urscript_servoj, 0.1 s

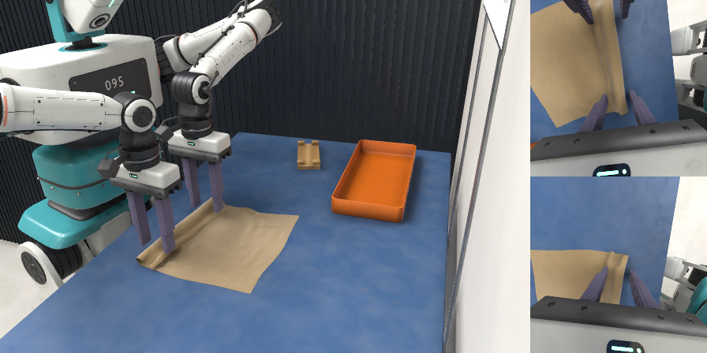R joints 117 38 -115 122 -75 73 -17, 365 -142 31, 0 -1 -100, -100 -7 0, 50. L joints 114 15 -109 111 108 -71 3, 355 20 29, 0 1 -100, -100 -7 0, 50. Torso joints 290. Base. Camera 939 -599 515, -50 73 -45, 84 54 -5
servoj([2.0469, 0.6580, -2.0120, 2.1239, -1.3137, 1.2769, -0.3016]) # right
rq_move(155) # right
servoj([1.9875, 0.2592, -1.9085, 1.9382, 1.8822, -1.2395, 0.0608]) # left
rq_move(155) # left
set_torso([0.290])
set_base([0.000, 0.000, 0.0000])

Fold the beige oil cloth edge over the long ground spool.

servoj([2.0285, 0.6556, -2.0233, 2.1297, -1.3400, 1.2604, -0.2898]) # right
servoj([1.9703, 0.2557, -1.9215, 1.9406, 1.8589, -1.2251, 0.0687]) # left
